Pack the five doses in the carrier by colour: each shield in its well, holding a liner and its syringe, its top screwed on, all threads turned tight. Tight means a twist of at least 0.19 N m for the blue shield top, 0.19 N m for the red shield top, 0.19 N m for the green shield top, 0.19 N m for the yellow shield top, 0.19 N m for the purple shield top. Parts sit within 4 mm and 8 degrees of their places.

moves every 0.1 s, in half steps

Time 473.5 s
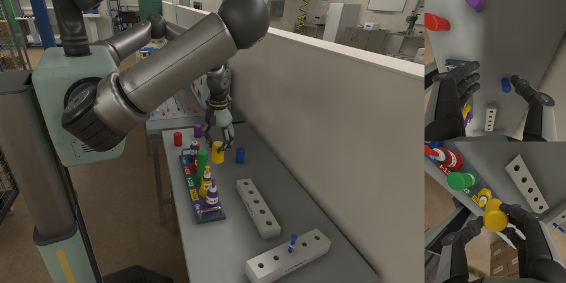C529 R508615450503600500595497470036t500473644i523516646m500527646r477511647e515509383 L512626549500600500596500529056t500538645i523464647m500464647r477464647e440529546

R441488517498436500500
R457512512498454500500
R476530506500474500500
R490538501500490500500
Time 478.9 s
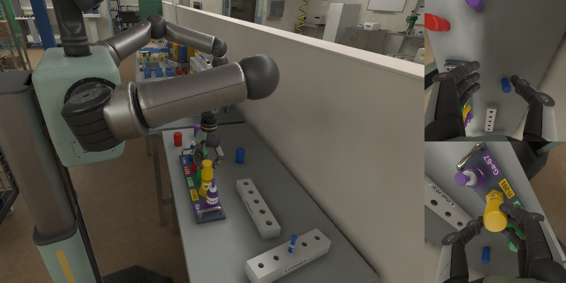C529 R501638453499600500408499540036t500473645i523516646m500527646r477511648e526538390 L512626549500600500596500529056t500538645i523464647m500464647r477464647e440529546

R500494496500608498500e496492504
R498494496498608498500
R498494496498606498500e497494506
R498494496498608498500e495488508
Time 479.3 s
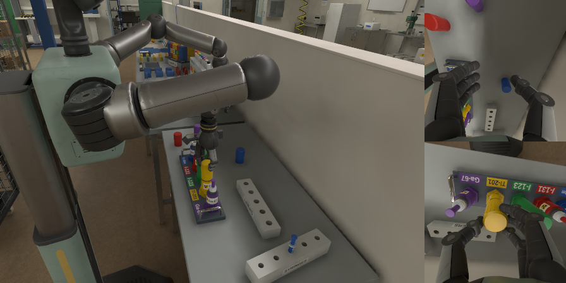C529 R501638453500600501464499593036t500473645i523516646m500527646r477511648e526537390 L512626549500600500596500529056t500538645i523464647m500464647r477464647e440529546

R498494496498606498500
R498494496498598500500e504514500
R498494496498586500500
R498494496500564500500
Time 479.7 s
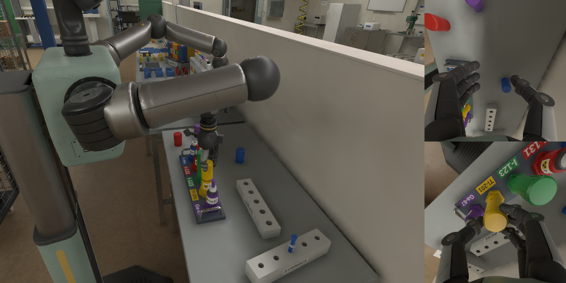C529 R501638452500600500536500593036t500473645i523516646m500527646r477511648e526539390 L512626549500600500596500529056t500538645i523464647m500464647r477464647e440529546

R498498496500542500500t500523492i500488496m500487497r500487495e500502500
R496496498498522500500t500508498i500496499m500496499r500496499
R496494500t500499500i500501500m500501500r500501500e495488510
Re497490506
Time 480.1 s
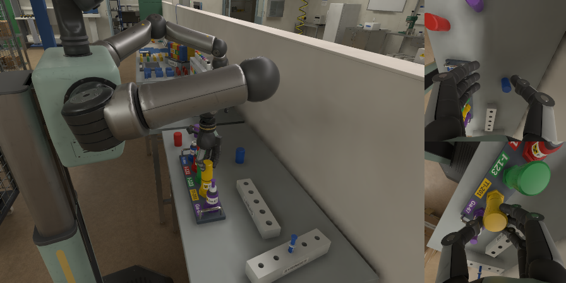C529 R501638452501600500554499584039t500471645i523517646m500528646r477512648e526538390 L512626549500600500596500529056t500538645i523464647m500464647r477464647e440529546

R498496498500498502500i500501500m500501500r500501500
R498498498500486502500t500500499i500501500m500501500e496484502
R498498498500470500500t500498499i500503499m500503500r500503499
R498498498500446500500t500494499i500509499m500507500r500509499
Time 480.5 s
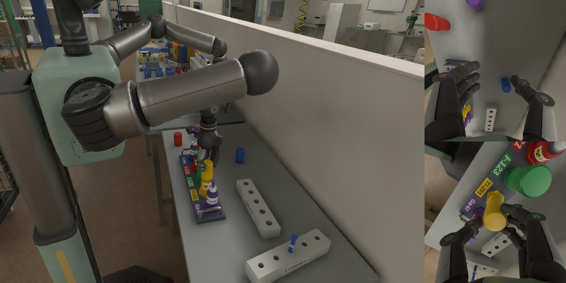C529 R501638452500600500544500590043t500469645i523519646m500530646r477513648e525535391 L512626549500600500596500529056t500538645i523464647m500464647r477464647e440529546

R498498500500424500500t500490500i500516500m500510500r500515498e496486502
R498498498500408500500t500490500m500509500r500519498
R498498496500400500500t500495500m500505500r500516499
R498498496500394500500t500499500m500501500r500510500
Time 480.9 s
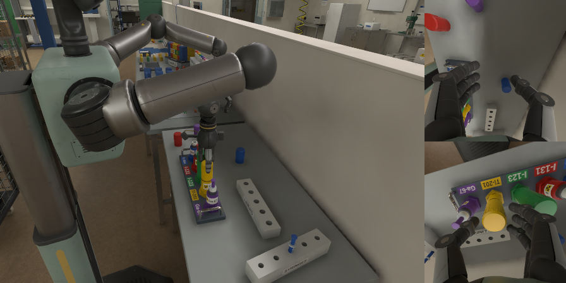C529 R501638453500600500481500598061t500460644i523533646m500539646r477531646e524532392 L512626549500600500596500529056t500538645i523464647m500464647r477464647e440529546

R500500496500394500500t500502500
R500500498502394500500t500503500m500498500
R500498498502392500500m500497500
R498498496500392500500e491478509
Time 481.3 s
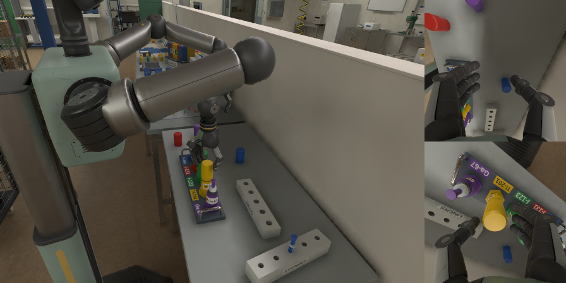C529 R501638453500600500422500563059t500462645i523534646m500538646r477535646e523529393 L512626549500600500596500529056t500538645i523464647m500464647r477464647e440529546

R498498496500394500500m500497500
R498498498500394500500
R500498498500394500500e489480509
R500498498500394500500
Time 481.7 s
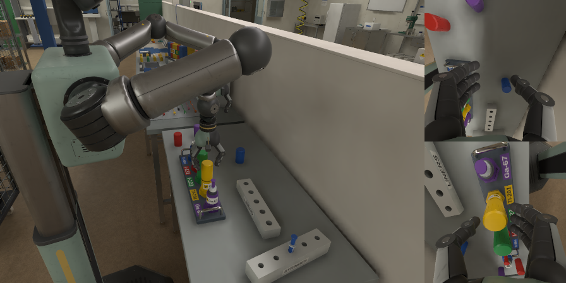C529 R501638453500600500401500488055t500463645i523534646m500535646r477535646e520524395 L512626549500600500596500529056t500538645i523464647m500464647r477464647e440529546

R498498498502394500500e487478509
R498500496502394500500
R498500496500394500500
R498498496500394500500e485480513
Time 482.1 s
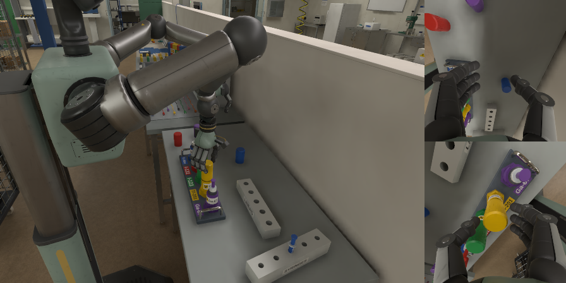C529 R500638453500600500446500416055t500463645i523534646m500535646r477535646e518520396 L512626549500600500596500529056t500538645i523464647m500464647r477464647e440529546

R500498498500392500500
R500498498500394502500
R500498496500394502500t500501500i500499500m500499500r500499500e483480511
R498498496502394500500t500505500i500495500m500495500r500496500e491488507
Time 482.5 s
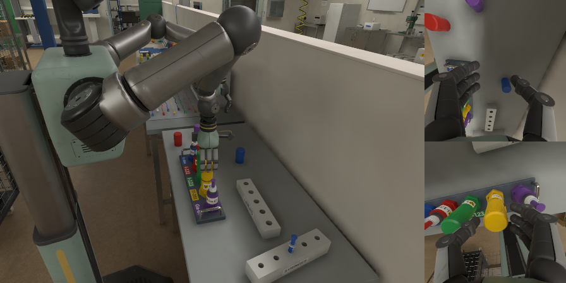C529 R501638453500600500523500403055t500463645i523534646m500535646r477535646e514515399 L512626549500600500596500529056t500538645i523464647m500464647r477464647e440529546

R498498496502392500500e500500502
R498500498502394500500t500505500i500495500m500495500r500496500
R500500498500396500500t500505500i500495500m500496500r500496500e504508500
R500498498500392500500t500505500i500495500m500496500r500496500
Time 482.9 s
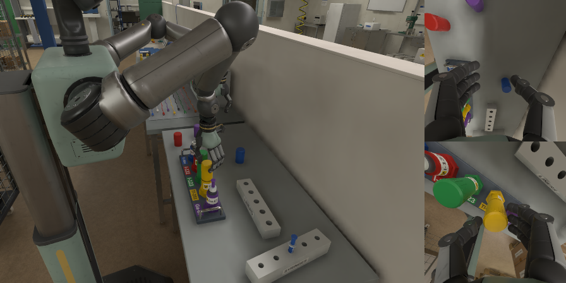C529 R501638453500600500585500448044t500468645i523529646m500530646r477531646e514514399 L512626549500600500596500529056t500538645i523464647m500464647r477464647e440529546

R498498496500394502500t500505500i500495500m500496500r500496500
R498498496502402500500t500499500i500496500m500501500r500496500
R498500496502416500500t500499500i500495500r500496500
R500498498500436500500i500496500m500501500r500496500
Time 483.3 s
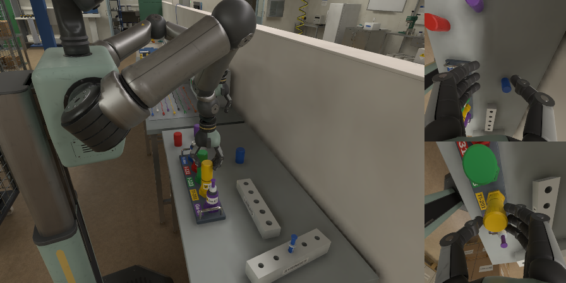C529 R500638453500600500598500517043t500469645i523523646m500530646r477526646e512512400 L512626549500600500596500529056t500538645i523464647m500464647r477464647e440529546

R500498498500458500500i500496500r500496500
R498500498500480500500i500496500r500496500
R500502496500494500500i500496500r500496500
R500500496i500496500r500496500
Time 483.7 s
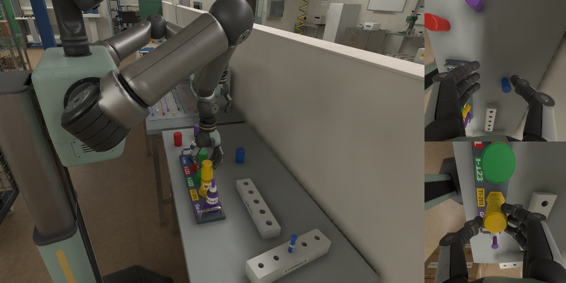C529 R501638453500600500593500537043t500469645i523518646m500530646r477521646e511511402 L512626549500600500596500529056t500538645i523464647m500464647r477464647e440529546

Ri500496500r500496500
Ri500495500r500496500
Ri500495500r500496501
Ri500495500r500496501
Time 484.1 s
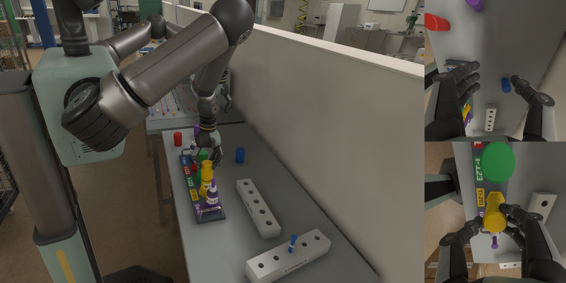C529 R501638453500600500593500536043t500469645i523515647m500530646r477517647e511511401 L512626549500600500596500529056t500538645i523464647m500464647r477464647e440529546

Ri500494499r500499500
Ri500493499r500501499
Ri500493499
Ri500493499r500501500
Ri500492499
Ri500494498
Rt500512497i500491496m500494499r500495498
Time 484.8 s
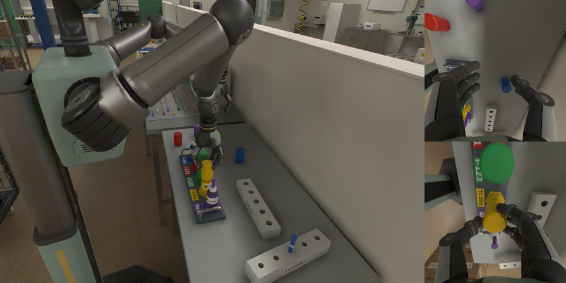C529 R501638453500600500593500536043t500469645i523511648m500530646r477518647e511511401 L512626549500600500596500529056t500538645i523464647m500464647r477464647e440529546

Rt500524492i500486493m500488497r500488496
Rt500532488i500481491m500484496r500484494
Rt500529488i500481491
Rt500530488i500480491m500484496r500484494
hold
R500498496500502500500
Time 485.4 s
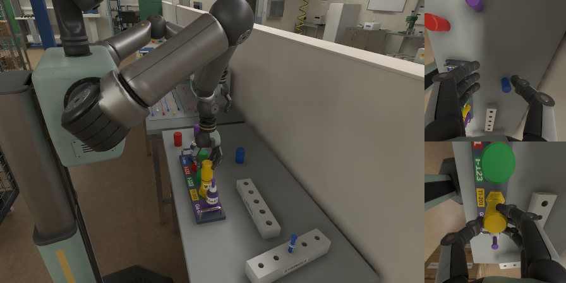C529 R501638453500600500593500536036t500472644i523510647m500526646r477515646e511511401 L512626549500600500596500529056t500538645i523464647m500464647r477464647e440529546

R500498496500514500500e500500502
R500498496500530500500
R500498496500554500500
R500498496500574502500
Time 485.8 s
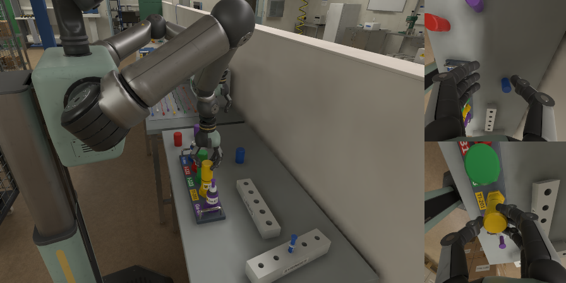C529 R501638453500600500600499507036t500472644i523510647m500526646r477515646e512512401 L512626549500600500596500529056t500538645i523464647m500464647r477464647e440529546

R500498496500590502500
R498498496500600500500t500524491i500483493m500487497r500488496
R498498496500606500500t500521493i500485493m500489497r500490496e513520493
R498498496500608500500t500524492i500483493m500488497r500488496
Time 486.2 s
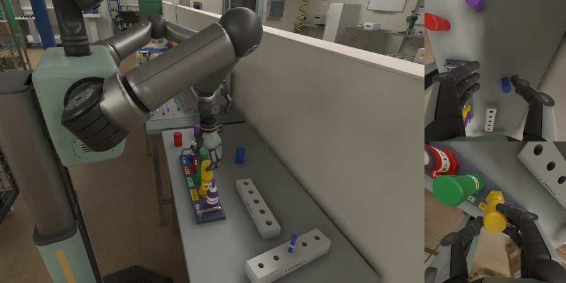C529 R501638453500600500578500437037t500472644i523510647m500527646r477515646e515516398 L512626549500600500596500529056t500538645i523464647m500464647r477464647e440529546

R498498496500606500500t500527490i500481492m500486497r500486495
R498498496500606500500t500530488i500480491m500484496r500484494
R496498496500606500500
R496498496500608500500r500485494e513522491
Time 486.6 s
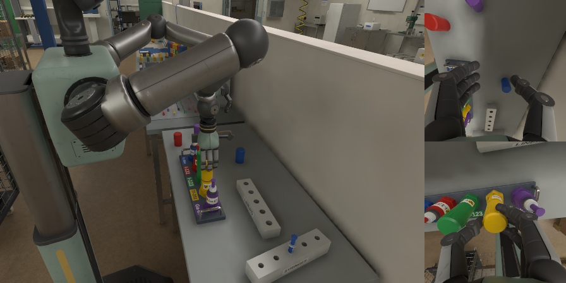C529 R501639452501600500511500401036t500472644i523510648m500526646r477515646e519521396 L512626549500600500596500529056t500538645i523464647m500464647r477464647e440529546

R496498496500608500500
R496498498500606500500
R496498498500606500500e511522493
R498498498500606500500
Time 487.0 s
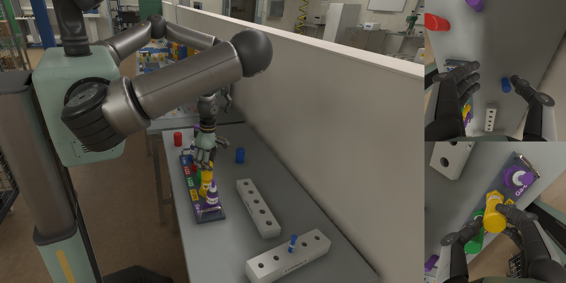C529 R501639452500600500436500423036t500472644i523510648m500526646r477515646e521526394 L512626549500600500596500529056t500538645i523464647m500464647r477464647e440529546

R498498498500606500500
R496498498502606500500e509522493
R496498500502606500500
R498498500500606500500
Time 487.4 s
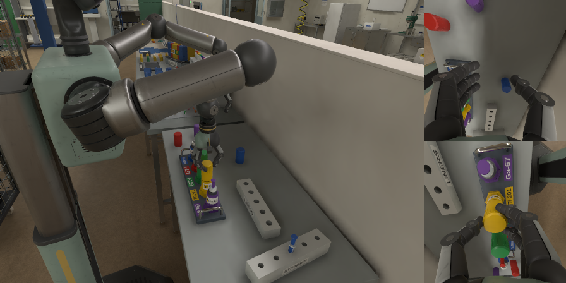C529 R500639452500600500400500491036t500472644i523510648m500526646r477515646e523531392 L512626549500600500596500529056t500538645i523464647m500464647r477464647e440529546

R498498500500606500500
R498498500500606500500e506520498
R498498500500606500500
R498498500500606500500
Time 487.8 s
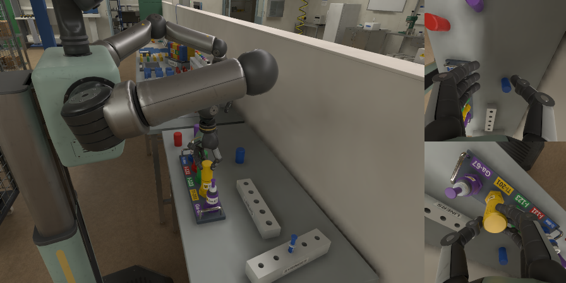C529 R500639452500600500424500565036t500472644i523510648m500526646r477515646e525535391 L512626549500600500596500529056t500538645i523464647m500464647r477464647e440529546

R498498498500606500500t500527490i500482492m500486496r500487495e504518498
R500498500500606500500t500530488i500481491m500484495r500485494e500508502
R500498500500606500500e496494504
R498498500500606500500
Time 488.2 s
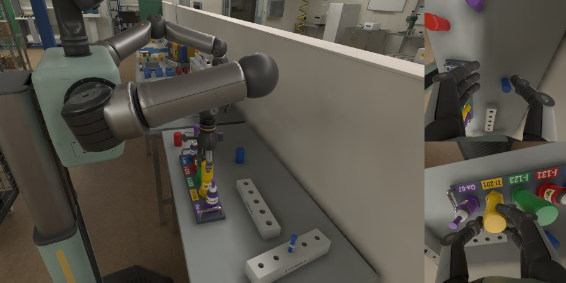C529 R500639453500600500492500600036t500472644i523510648m500526646r477515646e525537391 L512626549500600500596500529056t500538645i523464647m500464647r477464647e440529546

R498498498500596500500e502510500
R500498498500586500500
R500498498500564500500t500528489i500482492m500486496r500487495
R500496498500542500500t500519494i500488495m500490498r500491497
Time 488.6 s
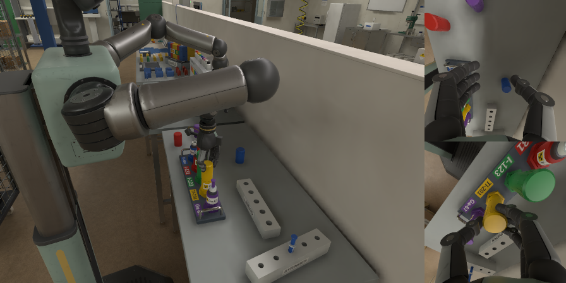C529 R500639453500600500546500589036t500472644i523510648m500526646r477515646e526540390 L512626549500600500596500529056t500538645i523464647m500464647r477464647e440529546

R500496496500522500500t500507498i500496498m500497499r500497499
Rt500499500i500500499m500501500r500500499
Ri500501500r500501500
R500496496500498500500
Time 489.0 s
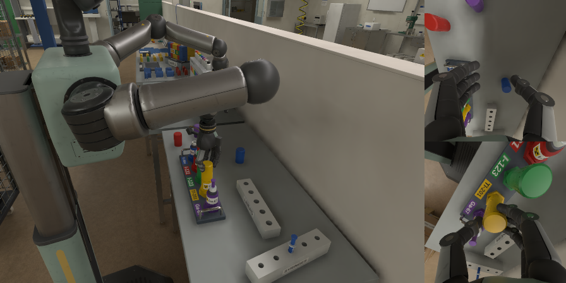C529 R500639453500600500552500586040t500469645i523512648m500528646r477517646e526540390 L512626549500600500596500529056t500538645i523464647m500464647r477464647e440529546

R500496496500486500500t500500499i500501500m500501500r500501500
R500496496500472500500t500498500i500502500m500503500r500503500
R498496496500450500500t500493500i500508499m500507500r500510500e495486506
R498498496500430500500t500488500i500514498m500509500r500519500
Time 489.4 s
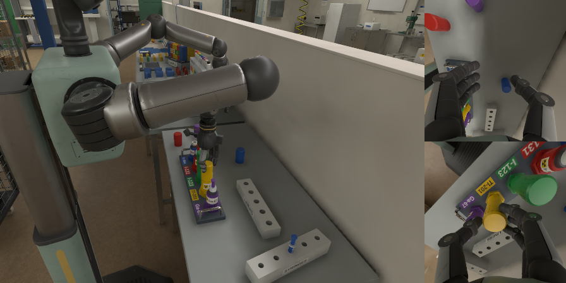C529 R500639453500600500532500595046t500467644i523516648m500531646r477520646e526538390 L512626549500600500596500529056t500538645i523464647m500464647r477464647e440529546

R498498496500414500500t500490500i500518497m500508500r500516500
R498500498500402500500t500495500i500515499m500504500r500509500
R498500496500398500500t500500501i500510500m500501500e493480509
R498498496500398500500t500502500m500499500
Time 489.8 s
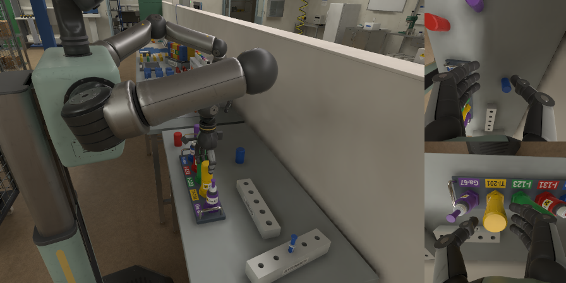C529 R500639452500600500456500590060t500459645i523534646m500537646r477535647e525535391 L512626549500600500596500529056t500538645i523464647m500464647r477464647e440529546

R498498496502396500500t500503500m500498500
R498498498502396500500t500502500i500498500r500498500e492480505
R500498496500398500500t500504500i500495500m500495500r500495500
R498498498500398500500t500505500m500495500
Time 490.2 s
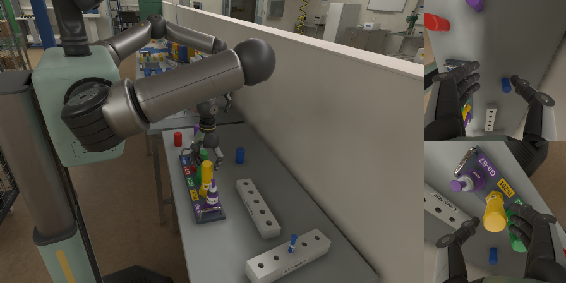C529 R500639452500600500406500534054t500462645i523532646m500534647r477532647e523530393 L512626549500600500596500529056t500538645i523464647m500464647r477464647e440529546

R498500498500398500500t500505500i500495500m500495500r500495500e493482509
R500500496500398500500t500505500i500495500m500495500r500495500
R500498496502400500500t500505500i500495500m500495500r500495500e489478507
R498498498502398500500t500505500i500495500m500495500r500495500
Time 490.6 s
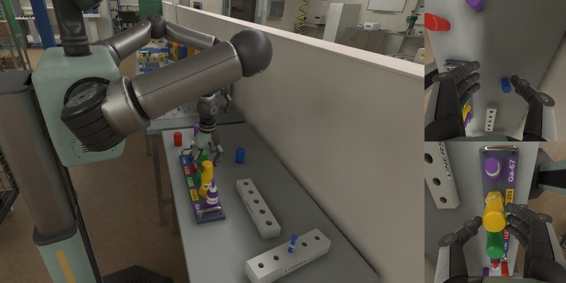C529 R500639452500600500409500459043t500468645i523526646m500528647r477526647e521526394 L512626549500600500596500529056t500538645i523464647m500464647r477464647e440529546

R498498498500406500500t500505500i500495500m500495500r500495500
R498498496500420500500t500501500i500495500m500495500r500495500
R500498496500440500500i500495500m500500499r500495500
R498500498500462500500i500495500m500500499r500495500
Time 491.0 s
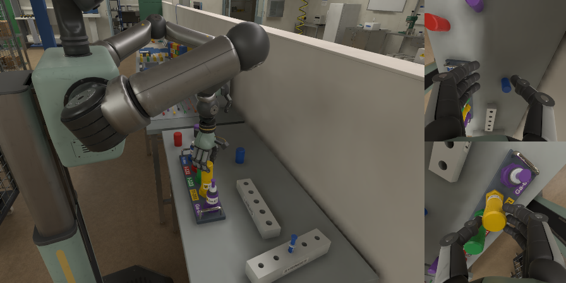C529 R500639452500600500439500421041t500468645i523521646m500527647r477521647e520523395 L512626549500600500596500529056t500538645i523464647m500464647r477464647e440529546

R498500498500480500500i500495500r500495500
Ri500495500m500500501r500495500
R500500496i500495500r500495500
Ri500500501r500495500
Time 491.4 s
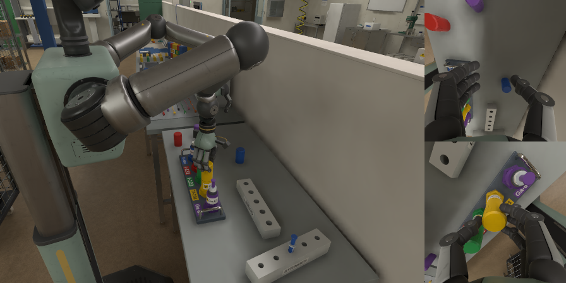C529 R500639452500600500447500415042t500468645i523516647m500528647r477515647e519523396 L512626549500600500596500529056t500538645i523464647m500464647r477464647e440529546

Ri500501500r500495500
Rt500507499i500496499m500496499r500498499
Rt500519494i500490496m500490497r500492496
Rt500524492i500487495m500487496r500489495
Ri500489496
Rt500523493i500488496m500487497
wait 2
R498498496500512500500e500498500
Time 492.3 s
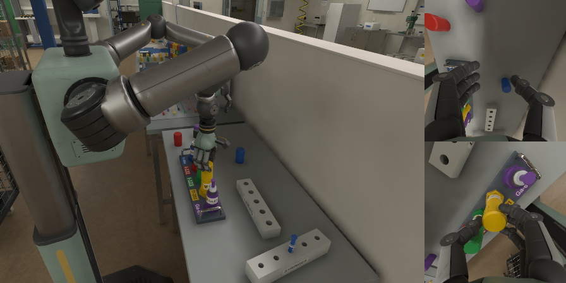C529 R500639452500600500446500416038t500471645i523515646m500526647r477513646e519523396 L512626549500600500596500529056t500538645i523464647m500464647r477464647e440529546

R498498496500528500500
R500498496500550500500t500524491m500486496r500490496
R500498498502570500500t500527490i500486495m500485496r500489496
R500498498502586500500t500530488i500484494m500483495r500487495e509518493
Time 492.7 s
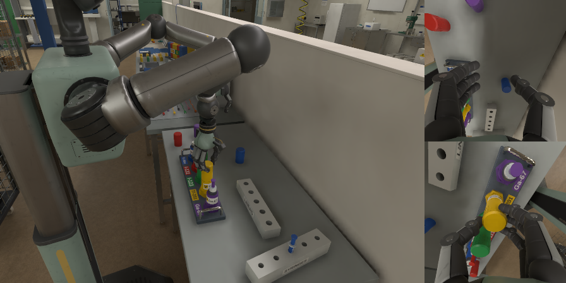C529 R500639453500600500421500439038t500471644i523515646m500526647r477512646e521525395 L512626549500600500596500529056t500538645i523464647m500464647r477464647e440529546

R500498498500596500500t500531487i500483493m500482494r500487494
R500498498500600500500
R500498498500602500500
R500498496500602500500e507520493
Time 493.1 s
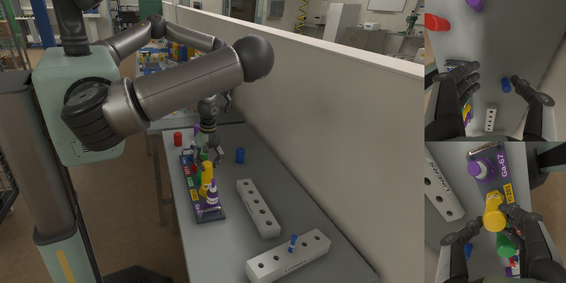C529 R500639453500600500400500498037t500471644i523515646m500526647r477511645e523529393 L512626549500600500596500529056t500538645i523464647m500464647r477464647e440529546

R500498496500600498500
R500498496500602498500
R500498496500600500500e507518493
R500498496500592500500
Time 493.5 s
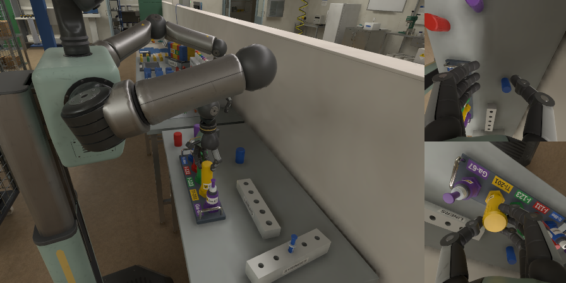C529 R501639453500600500432500574037t500472644i523514646m500527646r477511645e524533392 L512626549500600500596500529056t500538645i523464647m500464647r477464647e440529546

R500498496500580500500
R500496496500560500500
R500496498500540500500
R502496498500522498500t500529488i500488494m500481494r500484493
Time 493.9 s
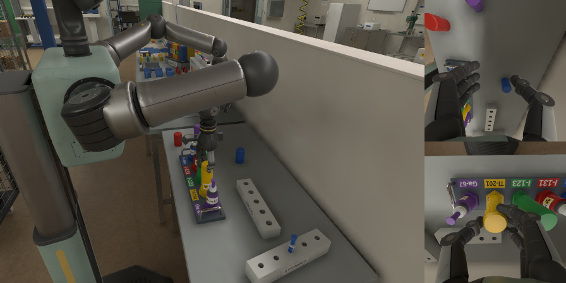C529 R500640452499600501471499596036t500472644i523511646m500526646r477514646e525536391 L512626549500600500596500529056t500538645i523464647m500464647r477464647e440529546

Ri500490495r500482493
hold
hold
R502498498t500515496i500495498m500490498r500490497 L498484498t500503500i500497500m500497500r500497500
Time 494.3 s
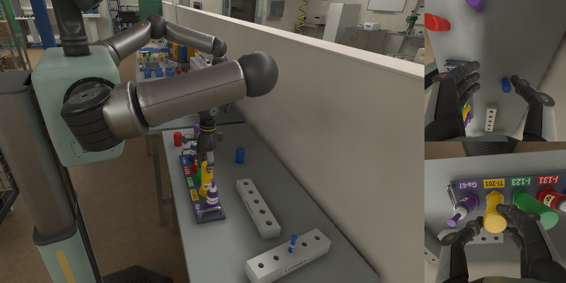C529 R500640452500600501473500596036t500473644i523510645m500526646r477515646e525536391 L512626549500600500596500529056t500538645i523464647m500464647r477464647e440529546

Rt500499500i500499500m500499500r500499500 L496472500
Ri500501500m500501500r500501500 L487470509500496500500
R504498498 L476482520500490500500
R504486498t500500499i500502500m500501500 L465504535500486500500
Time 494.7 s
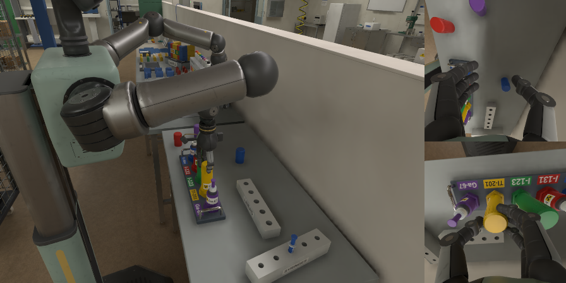C529 R500639452500600501474500597040t500471644i523511646m500529647r477517647e525536391 L509621552500600500595500532061t500540645i523461647m500461647r477461647e437527547

R508468499t500499500r500500499 L456528546498482502500
R520446496t500495500i500505499m500504499r500504499 L447544557498478502500
R533434489t500490501i500512499m500507500r500513500e493456468 L443548561500476502500
R559444481t500490501i500518499m500508500r500517501e495462460 L439552561500476502500
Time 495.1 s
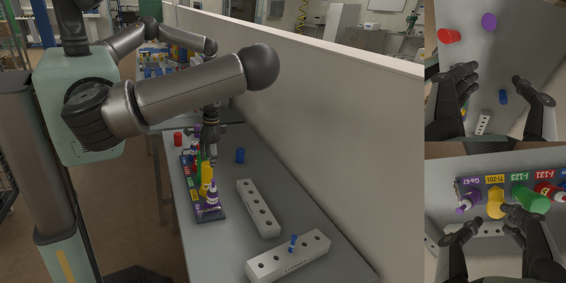C529 R504630452500600500475500597048t500466644i523519646m500532646r477522646e525530386 L499629564498600499589502546061t500540645i523461647m500461647r477461647e429532554

R580462475t500494500i500517500m500505500e500478458 L441552561500476500500e466544525
R596482472t500498500i500510500m500501500r500507500e503494460 L443552561500476500500e468546525
R602494471m500499500 L445554559500476502500
R604498471t500502500m500498500 L456556546500482502500
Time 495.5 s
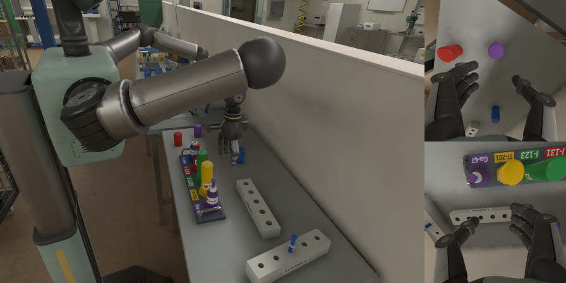C529 R524625446500600500475500597058t500461645i523535646m500537647r477535647e525528377 L486641578498600498579503562061t500540645i523461647m500461647r477461647e421541559

R604500471 L470556531500488500500e497544508
R604500469t500502500 L483552515500494500500e501542506
R602500469 L490544505500496500500e508532501
R598500472 L496526498e510522499
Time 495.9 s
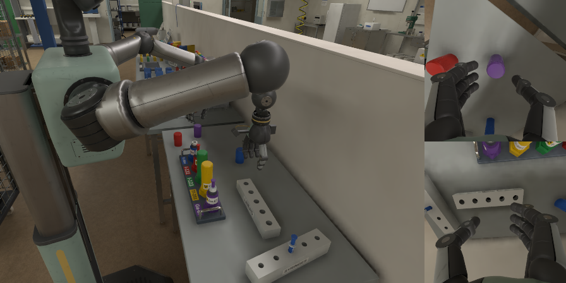C529 R546625440500600500475499597055t500462645i523535646m500535647r477535647e526529373 L482653583497600497575504566062t500540645i523461647m500461647r477461647e420548561

R592500472 L498512496e512512497
R572496478 L500502496
R551494484
R529494490
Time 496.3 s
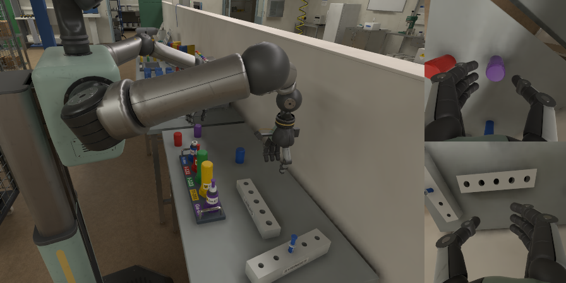C529 R563625436500600500475500597055t500463645i523535646m500535647r477535647e526530375 L482655582498600497575504567062t500540645i523461647m500461647r477461647e420549561

R512494495
hold
hold
hold
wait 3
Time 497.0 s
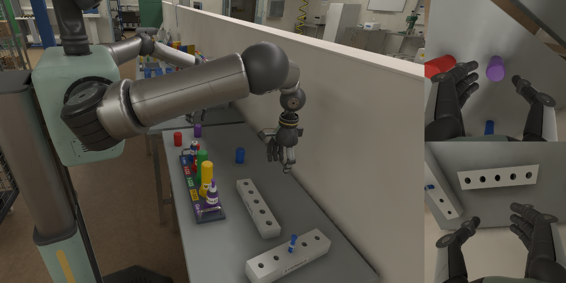C529 R565624436500600500475500597055t500463645i523535646m500535647r477535647e526530375 L482655582498600497575504567062t500540645i523461647m500461647r477461647e420549561

L500496496
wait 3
L502510496t500497500i500503500m500503500r500503500
L504524496t500493500e516526497
L504534496t500499500i500501500m500501500r500501500e516534499
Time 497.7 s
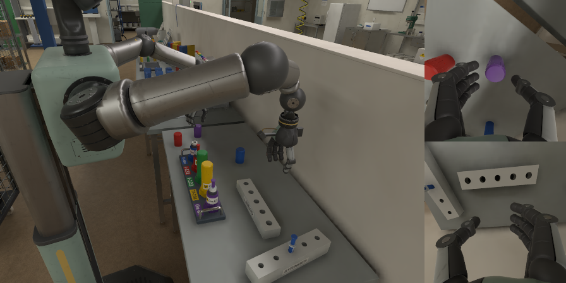C529 R565624436500600500475500597055t500463645i523535646m500535647r477535647e526530375 L483657582498600497575504567058t500538645i523463647m500463647r477463647e421552561

L502538496t500497500i500503500m500503500r500503500
L500526496502502500500t500494500i500503500m500503500r500503500
L498512496t500482496i500509498m500510498r500509498
Lt500499500i500502500m500502500r500502500
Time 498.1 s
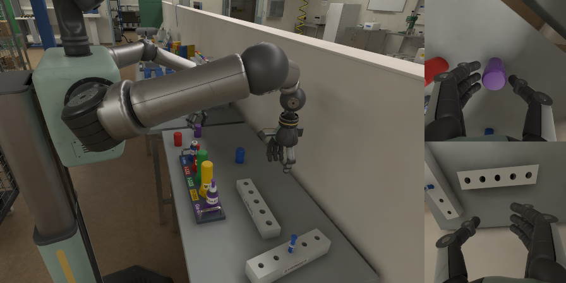C529 R565624436500600500475500597055t500463645i523535646m500535647r477535647e526530375 L483664582497600498575503566046t500531644i523467646m500467647r477467646e422556560

Lm500501500
Lt500507502i500498501m500498501r500498501
Lt500504501m500499500
Lt500498500i500502500m500502500r500502500
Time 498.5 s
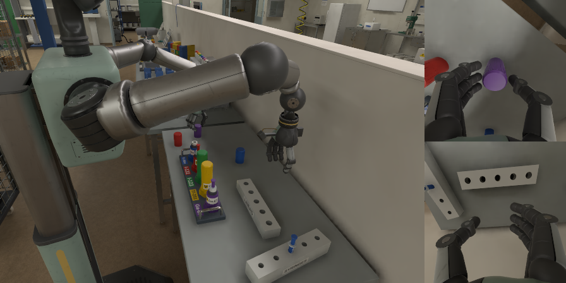C529 R565624436500600500475500597055t500463645i523535646m500535647r477535647e526530375 L483664582498600498575503566049t500534645i523467647m500468647r477467647e422556560

L500498498t500495500i500505500m500505500r500505500
L500500498i500505500m500505500
Lt500495500i500505500m500505500r500505500
Lt500495500i500505500m500500499r500505500
